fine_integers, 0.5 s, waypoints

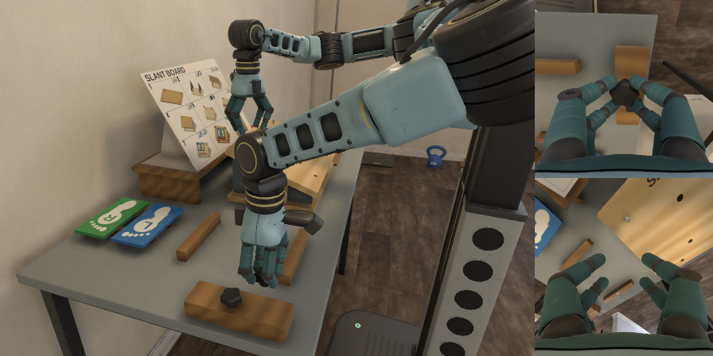R 466 62 244, -1 0 -100, -58 -82 0, 44, tips 19 -30 131, 19 30 131, -19 30 131, -19 -30 131. L 262 420 103, 0 0 -100, -10 99 0, 13, tips 19 14 129, 19 -15 130, -19 -14 130, -19 15 130. Base. Camera 71 847 499, 36 -83 -42, -92 -40 0
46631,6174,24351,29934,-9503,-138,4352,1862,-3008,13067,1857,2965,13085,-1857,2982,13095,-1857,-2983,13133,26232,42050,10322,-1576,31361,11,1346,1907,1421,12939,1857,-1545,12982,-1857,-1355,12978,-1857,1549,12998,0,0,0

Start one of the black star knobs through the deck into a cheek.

46675,6179,24286,29969,-9503,-124,4328,1862,-3028,13070,1857,3003,13091,-1857,2972,13098,-1857,-2982,13106,34077,34497,20322,-3986,31183,-8,0,1807,223,12439,1857,554,11983,-1857,543,12079,-1857,-650,11999,25,-4,3
